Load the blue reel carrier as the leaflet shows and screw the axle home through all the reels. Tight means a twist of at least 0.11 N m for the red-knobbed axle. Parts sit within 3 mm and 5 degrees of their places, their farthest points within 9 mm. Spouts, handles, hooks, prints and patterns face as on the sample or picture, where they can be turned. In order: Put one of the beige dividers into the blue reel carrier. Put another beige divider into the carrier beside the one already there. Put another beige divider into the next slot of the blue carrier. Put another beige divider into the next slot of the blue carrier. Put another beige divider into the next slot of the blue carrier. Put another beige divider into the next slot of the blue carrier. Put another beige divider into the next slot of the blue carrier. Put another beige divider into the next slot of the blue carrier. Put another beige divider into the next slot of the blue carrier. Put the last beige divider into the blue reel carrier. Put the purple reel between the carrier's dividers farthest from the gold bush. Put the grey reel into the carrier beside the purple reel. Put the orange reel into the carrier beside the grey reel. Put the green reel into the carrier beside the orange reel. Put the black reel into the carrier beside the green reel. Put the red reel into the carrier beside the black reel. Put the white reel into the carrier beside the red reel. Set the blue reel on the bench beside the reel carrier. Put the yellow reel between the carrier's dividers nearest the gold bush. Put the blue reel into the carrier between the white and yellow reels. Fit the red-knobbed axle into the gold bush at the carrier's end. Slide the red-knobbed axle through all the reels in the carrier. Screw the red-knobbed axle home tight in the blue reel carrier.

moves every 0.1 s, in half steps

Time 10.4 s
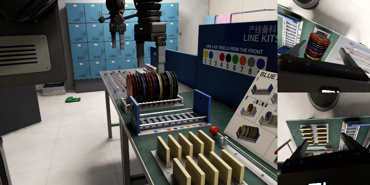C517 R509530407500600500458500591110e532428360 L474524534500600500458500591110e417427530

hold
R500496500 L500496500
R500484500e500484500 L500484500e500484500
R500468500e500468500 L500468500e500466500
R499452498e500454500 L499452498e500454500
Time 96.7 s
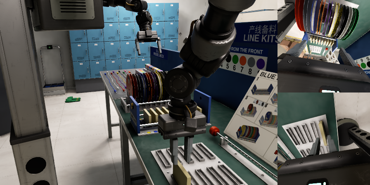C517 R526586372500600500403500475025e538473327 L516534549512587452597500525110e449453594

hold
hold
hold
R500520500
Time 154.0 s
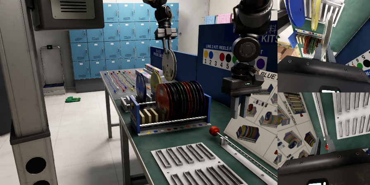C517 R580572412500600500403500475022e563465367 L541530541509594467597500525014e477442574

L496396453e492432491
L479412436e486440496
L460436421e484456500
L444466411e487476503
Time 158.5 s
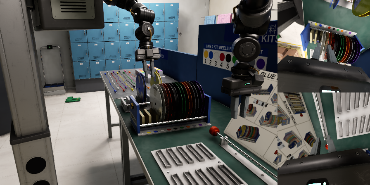C517 R580572412500600500403500475022e563465367 L512555501509594467597500525020e483458569

L474488602e432480572
L474494604e428482567
L474496604e429484561
L472500606e428486557
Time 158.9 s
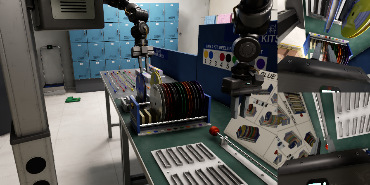C517 R580572412500600500403500475022e563465367 L508554519509594467597500525020e469454582

L474502604e430488550
L476506597e436492542
L481508582e448496532
L485508556
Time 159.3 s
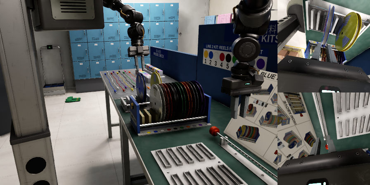C517 R580572412500600500403500475022e563465367 L502555540509594467597500525020e455453591

L494502526
hold
hold
hold
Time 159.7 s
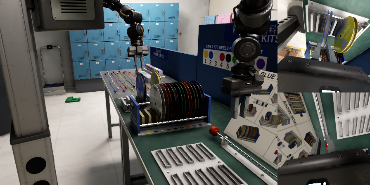C517 R580572412500600500403500475022e563465367 L502555542509594467597500525020e453453592

L500524500
L500546500
L498552501e499550498
L500538500e493542501
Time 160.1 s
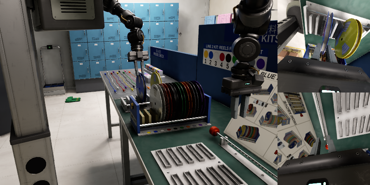C517 R580572412500600500403500475022e563465367 L502563542508594467597500525020e454459591

L500520500
hold
L500498500
L500500500500500500496
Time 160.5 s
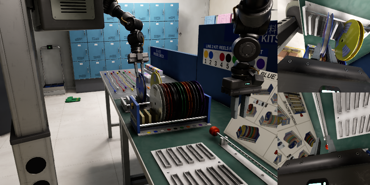C517 R580572412500600500403500475022e563465367 L502565542509594467597500525020e454462591

hold
hold
L498500501500500500496
hold
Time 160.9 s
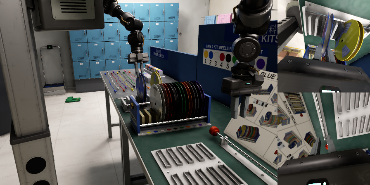C517 R580572412500600500403500475022e563465367 L502565542509594467597500525014e454462591

L499500498500500500496
hold
L500500500500500500496
L500480494
L504448483
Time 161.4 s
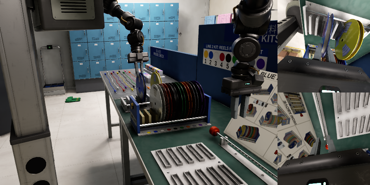C517 R580572412500600500403500475022e563465367 L502562541509594467597500525014e454461592

L506414474
L508394467e503432500
L507392457e509426495
L508398442
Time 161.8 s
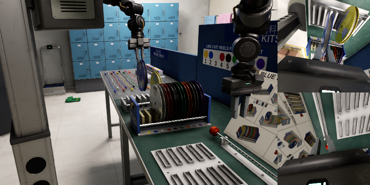C517 R580572412500600500403500475022e563465367 L503542534509594467597499525014e454449591

L507416425
L508432408
L506448394
L507456388e569468445
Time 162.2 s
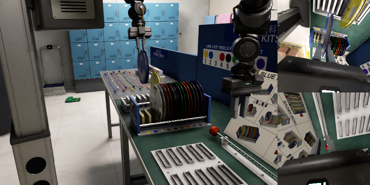C517 R580572412500600500403500475022e563465367 L505530515509594468597500525014e463440585

L505466387e574472436
L507478386e578482428
L509506391e578508425
L513540402e575536427
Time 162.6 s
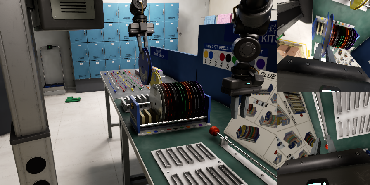C517 R580572412500600500403500475022e563465367 L507528493509594468597500525014e479437571

L516568415e567560431
L517584425e559572433
L515584434e547576438
L513574444e535566449
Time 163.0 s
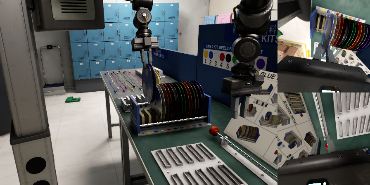C517 R580572412500600500403500475022e563465367 L510544478508594467597500525014e491450557

L507552462e521548463
L504524483e510518481
Le502502496
hold
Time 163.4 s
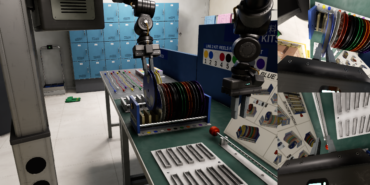C517 R580572412500600500403500475022e563465367 L511549475509594467597500525014e494456552

hold
hold
hold
L499522498
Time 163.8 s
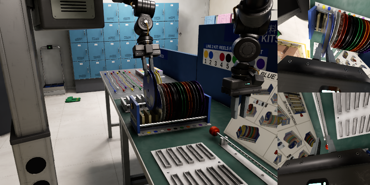C517 R580572412500600500403500475022e563465367 L511549475509594467597500525014e494456552

L499546498
L498564501
L500562503
L498552501
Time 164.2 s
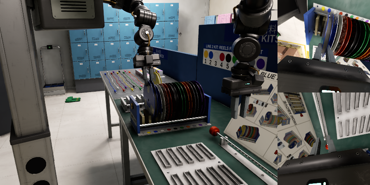C517 R580572412500600500403500475022e563465367 L511561475508594467597500525014e494466551

L499536498
L499518498
hold
hold
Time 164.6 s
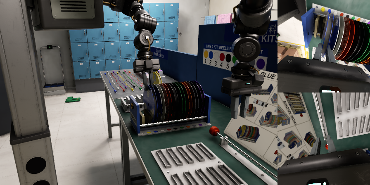C517 R580572412500600500403500475022e563465367 L511565475509594467597500525014e493470551

hold
L500502500500500500510
L500502500500500500506
hold
hold
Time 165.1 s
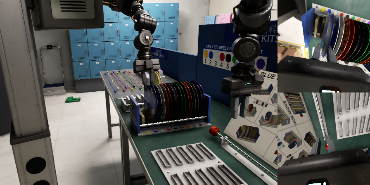C517 R580572412500600500403500475022e563465367 L511565475509594467597499525020e493470551

L498500501
L496484517
L490460538e487458537
L489438560
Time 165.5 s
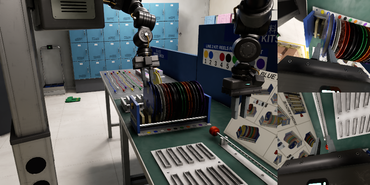C517 R580573412500600500403500475022e563465367 L510560479509594467597499525020e492467554

L486430576
L495442589
L507464597
L519486602
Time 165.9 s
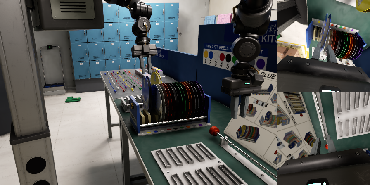C517 R580572412500600500403500475022e563465367 L510550497509594467597499525020e483456568

L529500604e452480555
L532508604
L534508603
L531508603
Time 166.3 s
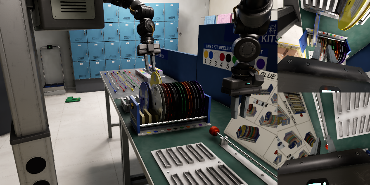C517 R580572412500600500403500475022e563465367 L516551518509594467597500525020e474453578

L532508604
L532510604
L531510603
L524512593e489498512
